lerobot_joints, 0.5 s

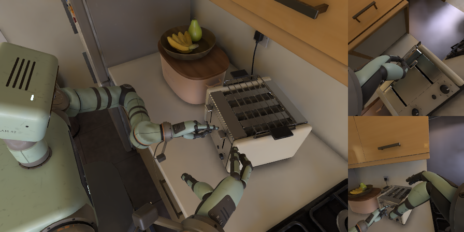R joints 21 80 47 133 -101 77 -122, 346 -244 401, 28 82 -49, 95 -15 29, 81, tips 13 -10 103, 18 89 104, 3 90 105. L joints 62 31 -62 127 14 -101 105, 487 -31 146, 73 -23 -65, -62 18 -76, 0, tips 28 -66 79, 24 -92 102, 4 -34 54. Torso joints 247. Camera 211 -392 758, 28 60 -75, 89 -46 -4
{"right_j1.pos": 21.0, "right_j2.pos": 80.3, "right_j3.pos": 46.6, "right_j4.pos": 133.3, "right_j5.pos": -101.2, "right_j6.pos": 77.3, "right_j7.pos": -122.3, "right_grip.pos": 100, "right_thumb_x.pos": 12.6, "right_thumb_y.pos": -10.3, "right_thumb_z.pos": 103.3, "right_index_x.pos": 17.8, "right_index_y.pos": 89.0, "right_index_z.pos": 104.3, "right_middle_x.pos": 3.4, "right_middle_y.pos": 89.6, "right_middle_z.pos": 105.3, "left_j1.pos": 62.2, "left_j2.pos": 30.7, "left_j3.pos": -62.2, "left_j4.pos": 126.7, "left_j5.pos": 13.6, "left_j6.pos": -101.2, "left_j7.pos": 105.5, "left_grip.pos": 0, "left_thumb_x.pos": 27.6, "left_thumb_y.pos": -65.8, "left_thumb_z.pos": 79.5, "left_index_x.pos": 24.1, "left_index_y.pos": -92.2, "left_index_z.pos": 102.0, "left_middle_x.pos": 4.4, "left_middle_y.pos": -33.7, "left_middle_z.pos": 54.0, "t1.pos": 246.8}

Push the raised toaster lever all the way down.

{"right_j1.pos": 20.9, "right_j2.pos": 80.2, "right_j3.pos": 46.6, "right_j4.pos": 133.3, "right_j5.pos": -101.2, "right_j6.pos": 77.2, "right_j7.pos": -122.3, "right_grip.pos": 100, "right_thumb_x.pos": 12.6, "right_thumb_y.pos": -10.3, "right_thumb_z.pos": 103.3, "right_index_x.pos": 17.8, "right_index_y.pos": 89.0, "right_index_z.pos": 104.3, "right_middle_x.pos": 3.4, "right_middle_y.pos": 89.6, "right_middle_z.pos": 105.3, "left_j1.pos": 64.4, "left_j2.pos": 29.9, "left_j3.pos": -63.7, "left_j4.pos": 123.2, "left_j5.pos": 11.6, "left_j6.pos": -97.4, "left_j7.pos": 104.7, "left_grip.pos": 0, "left_thumb_x.pos": 27.5, "left_thumb_y.pos": -65.8, "left_thumb_z.pos": 79.4, "left_index_x.pos": 24.0, "left_index_y.pos": -93.0, "left_index_z.pos": 102.1, "left_middle_x.pos": 4.4, "left_middle_y.pos": -33.7, "left_middle_z.pos": 53.9, "t1.pos": 247.2}
